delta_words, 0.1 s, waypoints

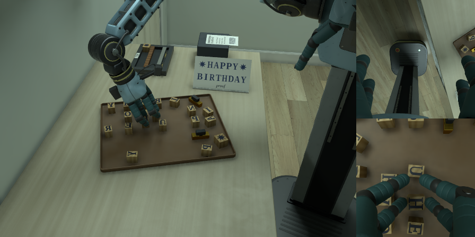R -71 573 752, 41 91 7, 18 0 -98, 11, tips 19 -15 130, 19 12 129, -19 20 131, -19 -20 131. L 284 303 534, 0 100 0, -88 0 47, 112, tips 19 66 131, 19 -66 131, -19 -66 131, -19 66 131. Base. Camera 629, 0 61 79, 100 -1 0

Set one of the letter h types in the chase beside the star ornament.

R left 7 up 49 away 76 ccw 12 open 8t500497501i500506502m500497500r500503499 L right 0 tipaway 0 B500499500
